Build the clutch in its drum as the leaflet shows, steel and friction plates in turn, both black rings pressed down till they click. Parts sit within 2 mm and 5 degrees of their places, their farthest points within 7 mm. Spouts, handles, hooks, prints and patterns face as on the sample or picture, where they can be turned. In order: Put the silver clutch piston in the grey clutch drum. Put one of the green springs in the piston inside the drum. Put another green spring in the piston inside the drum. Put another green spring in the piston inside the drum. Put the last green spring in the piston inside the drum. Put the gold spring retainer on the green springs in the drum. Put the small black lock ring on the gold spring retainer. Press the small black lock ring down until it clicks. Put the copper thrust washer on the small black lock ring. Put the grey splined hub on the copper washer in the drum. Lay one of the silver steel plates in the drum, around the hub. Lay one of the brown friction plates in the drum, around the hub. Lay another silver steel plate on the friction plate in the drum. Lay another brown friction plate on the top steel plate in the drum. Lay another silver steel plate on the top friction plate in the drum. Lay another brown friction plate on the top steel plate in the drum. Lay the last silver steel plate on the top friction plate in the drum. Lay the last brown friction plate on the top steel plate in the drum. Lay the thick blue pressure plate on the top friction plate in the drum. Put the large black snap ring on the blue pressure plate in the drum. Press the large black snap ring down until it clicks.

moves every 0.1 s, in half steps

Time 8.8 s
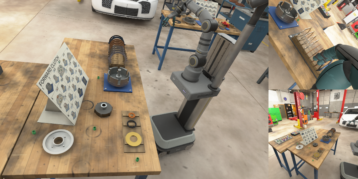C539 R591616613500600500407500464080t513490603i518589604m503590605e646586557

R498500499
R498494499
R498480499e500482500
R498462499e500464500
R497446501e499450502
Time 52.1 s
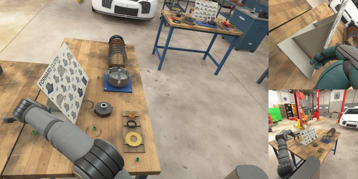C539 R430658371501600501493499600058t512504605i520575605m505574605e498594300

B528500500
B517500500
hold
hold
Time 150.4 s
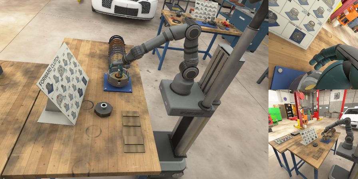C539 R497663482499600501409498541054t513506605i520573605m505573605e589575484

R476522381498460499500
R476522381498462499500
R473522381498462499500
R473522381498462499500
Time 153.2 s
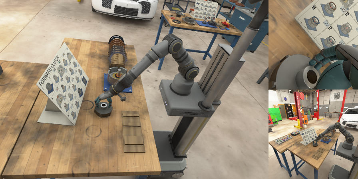C539 R487689435500600500401500489051t513508604i520571605m505571605e566592469

Rt500505500
Rt500505500i500495500m500495500
Rt500504500i500495500m500495500
Rt500504500i500495500m500495500
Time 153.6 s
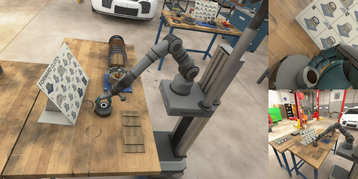C539 R487689435500600500401500489039t513513605i520565605m505565605e566592469

Rt500504500i500495500m500496500
Rt500504500i500495500m500496500
Rt500504500i500495500m500496500
Rt500499500i500499500m500495500
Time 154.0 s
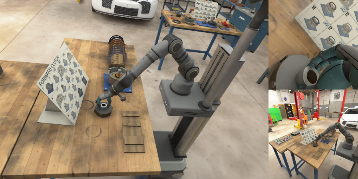C539 R487689435500600500401500489031t513516605i520560606m505560605e566592469

Rt500506499i500497499m500498499
Rt501519495i499491497m500493497
Rt502529490i499486496m500489495
Rt502523494i499489498m500491497
Ri498488497m500490497
Rt502523493
Rm500489497
hold
Rt502525492i499487496m500489496
hold
R499498502t503526491m500488495
R499488502t503528490i498486496m499487495
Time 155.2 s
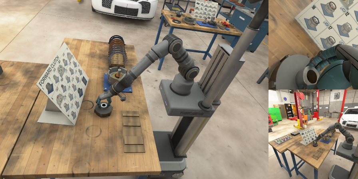C539 R487689435500600500401500489027t513518604i521558605m506559605e566592469

R501472503t503531489i497485496m499486495
R501442505t503531488i497484495
R502414515500504500500
R508394542500512500500m500486494
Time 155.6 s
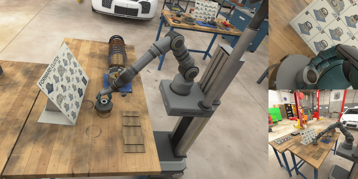C539 R487679436500600500400500491027t513519604i520559605m504559605e569589473

R515396569500522500500
R521406594500528500500
R524418605500532500500
R522426611500534500500
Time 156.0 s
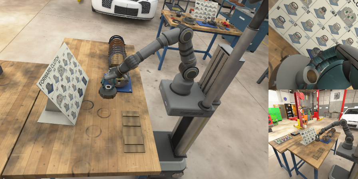C539 R491664452499600500400499508027t513519604i520559605m504559605e579580480

R523430614500536500500
R523438618500538500500
R525446622500538500500
R526456625500540500500
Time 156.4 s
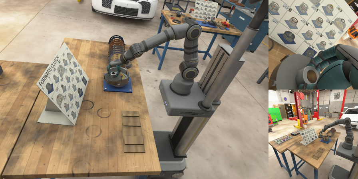C539 R495654473499600500405499530027t513519604i520559605m504559605e590575484

R526466625501540498500
R527476627501540498500
R527488627501540498500
R524500619500538500500
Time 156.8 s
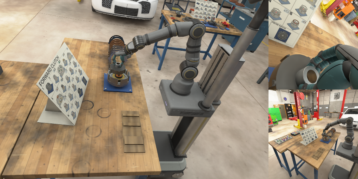C539 R500651495500600500415500553027t513519604i520559605m504559605e596573487

R521514601500532500500
R514522566500520500500
R507526532502510501500
R501518510
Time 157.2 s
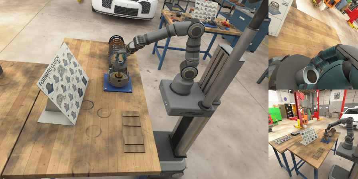C539 R503655507499600500422500563027t513519604i520559605m504559605e596574488

R500508500
hold
Rt502530488
hold
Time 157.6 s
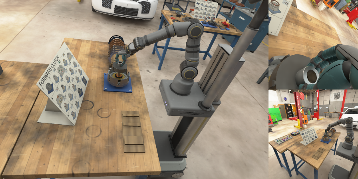C539 R503656507499600500422499563027t513519604i520559605m504559605e595574488

hold
R501500503
R502506504502498501500
R502512504
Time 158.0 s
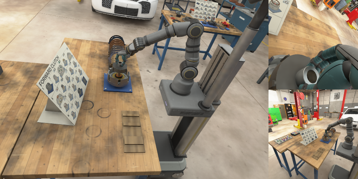C539 R503658507499600501422499562027t513519604i520559605m504559605e595574488

R502516501
R500524500500498500500
R500534500
R502546501
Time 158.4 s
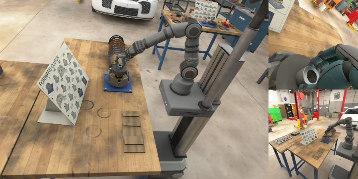C539 R503663507499600501421499561027t513519604i520559605m504559605e592574488

R502552501
R502550501
R500544500
R500532500
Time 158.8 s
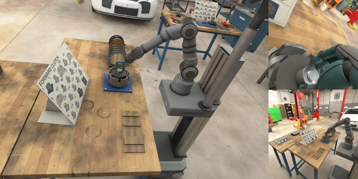C539 R503673507499600501421499561027t513519604i520559605m504559605e587576488

R500522500
R500510500
hold
hold
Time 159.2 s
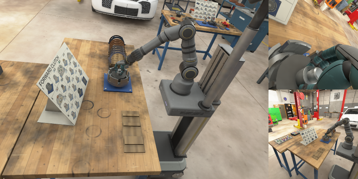C539 R503675507499600501421499561027t513519604i520559605m504559605e585577488

hold
R501500503t501516496i498491498m501492498
Rt501500500i500499500m500499500
Rt500499500i500501500m500501500
Rt500499500i500502500m500502500
R500500500t500499500i500502500m500502500
Rt500498500i500503500m500503500
Rt500491500i500508500m500508500
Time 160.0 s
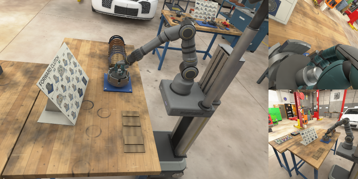C539 R503675507499600501421498561034t513515605i521563606m504563605e585577488

Rt500491500i500510500m500510500
Ri500506500m501507500
Rt500497500m501503500
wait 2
Rt500501500
R500498500
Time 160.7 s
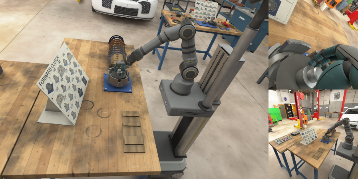C539 R503675507499600501421498561050t513508605i521570606m505571605e585577488

R500490500
R500480500
R499458502
R499434502
